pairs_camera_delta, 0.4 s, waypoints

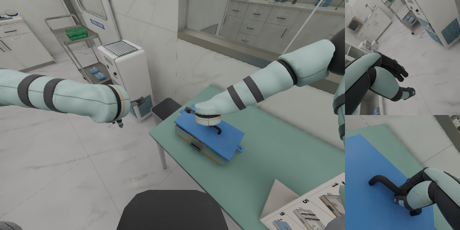R 173 45 540, 0 63 78, 74 -52 42, 0, tips 13 35 104, 17 45 105, 4 43 105. L -204 28 429, 0 63 78, 76 50 -40, 24, tips 12 -21 105, 18 -57 105, 4 -57 105. Base. Head 0 44. Camera 580, 0 -62 -78

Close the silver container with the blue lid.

R: position x=-1 y=+3 z=+2 rotation rx=+2.2 ry=-0.1 rz=-1.5 thumb thumb_x=+2 thumb_y=+9 thumb_z=-3 index index_x=+0 index_y=-7 index_z=-3 middle middle_x=+0 middle_y=-2 middle_z=-1 | L: position x=+0 y=+0 z=+0 grip=-1 thumb thumb_x=+0 thumb_y=+0 thumb_z=+0 index index_x=+0 index_y=+0 index_z=+0 middle middle_x=+0 middle_y=+0 middle_z=+0 | base forward=+0 left=+0 turn_left=+0.0
